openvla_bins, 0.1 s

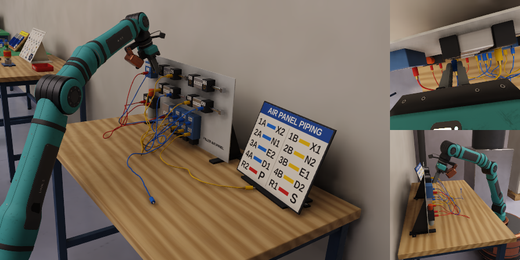R -175 -271 1752, 31 79 53, 57 29 -77, 13. Base. Camera 617, 5 -95 -32

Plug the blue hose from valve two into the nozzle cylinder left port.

128 128 128 128 128 128 1 128 128 128
